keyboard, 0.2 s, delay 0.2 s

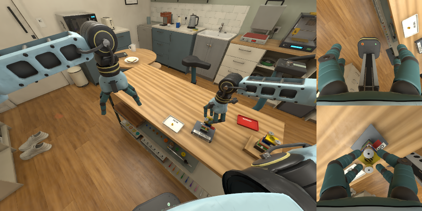R 284 463 358, 1 100 0, 19 0 -98, 31, tips 18 -24 131, 19 24 131, -19 23 131, -19 -23 131. L -143 295 297, 0 100 0, 94 0 35, 112, tips 19 66 131, 19 -66 131, -19 -66 131, -19 66 131. Base. Camera 607, 0 71 70, 100 0 0

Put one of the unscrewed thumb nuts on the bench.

R> a10 s2
